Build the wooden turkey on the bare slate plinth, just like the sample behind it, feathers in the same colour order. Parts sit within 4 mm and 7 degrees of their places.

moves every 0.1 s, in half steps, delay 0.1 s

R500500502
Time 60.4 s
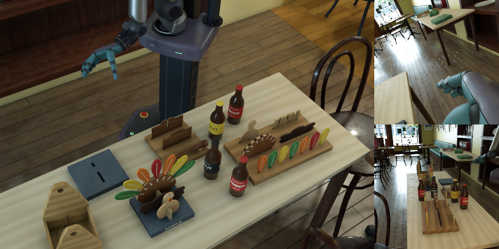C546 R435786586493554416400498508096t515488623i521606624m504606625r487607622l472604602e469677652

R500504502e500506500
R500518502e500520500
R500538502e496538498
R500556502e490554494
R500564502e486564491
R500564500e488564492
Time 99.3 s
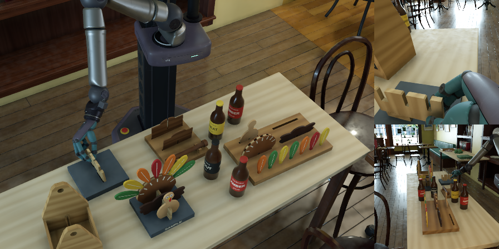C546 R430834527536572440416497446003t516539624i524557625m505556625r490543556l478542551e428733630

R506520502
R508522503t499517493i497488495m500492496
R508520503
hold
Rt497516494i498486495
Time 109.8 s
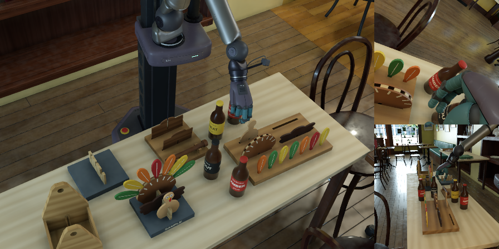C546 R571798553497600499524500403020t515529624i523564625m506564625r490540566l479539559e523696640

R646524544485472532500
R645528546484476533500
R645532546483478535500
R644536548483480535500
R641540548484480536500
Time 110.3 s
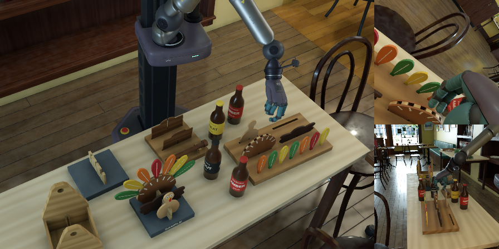C546 R599804561475596487540498409020t515529624i523564625m506564625r490540566l479539559e543705642

R638544548485482534500
R635550549489486530500
R628558548490490525500
R612562543494494518500
R591566537494496511500
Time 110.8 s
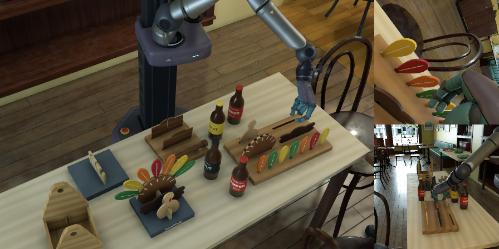C546 R624814569458588477549500413020t515529624i523564625m506564625r490540566l479539559e564723644

R561560526
R536550516
R517532508
R506516505500500500500
R500506503
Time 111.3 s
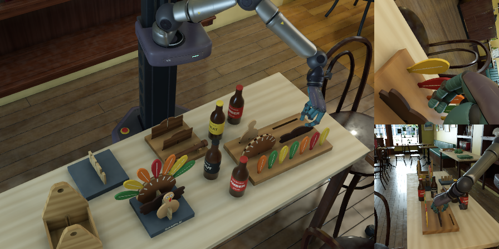C546 R633823572456587475549500413020t515529624i523564625m506564625r490540566l479539559e570734644

hold
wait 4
R494496501
hold
hold
hold
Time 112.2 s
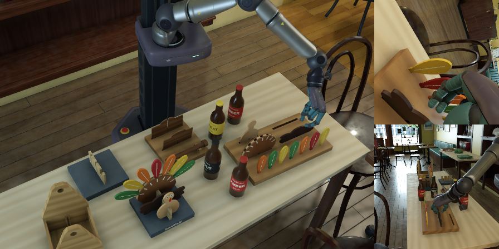C546 R633823572456587476549501413020t515529624i523564625m506564625r490540566l479539559e570734644

hold
R497518500
R496538502t500505500i500496500m500495500
R496548502
R497544500t500505500i500496500m500495500
R497530500t500505500i500496500m500495500
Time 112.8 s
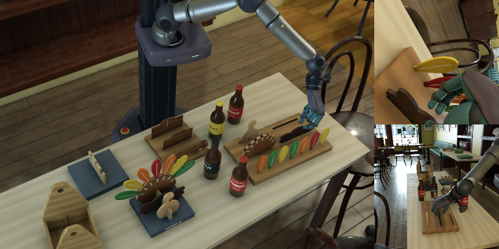C546 R632829572456586476549501413012t515533624i523560625m506560625r490540566l479539559e572737644

Rt500505500i500496500m500495500
Rt500505500i500495500m500495500
Rt500501500i500495500m500497500
Ri500495500m500501500
Rt500507498i500499499m500498499r500500499
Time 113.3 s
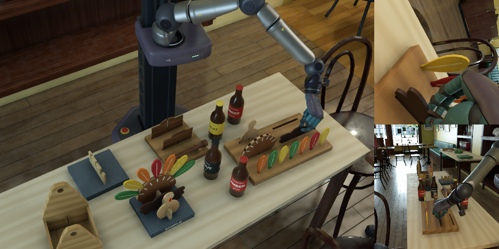C546 R633832572456587476549500413004t515536625i524555626m506555626r490540566l479539559e573738644

Rt501512496i499498498m500496498r500500497l500500498
R496496502t502516494i498495497m499493497
R497484500t502514495r500500497l501500497
R499470502r500500497
R499460502t501512496r500500497l501501498
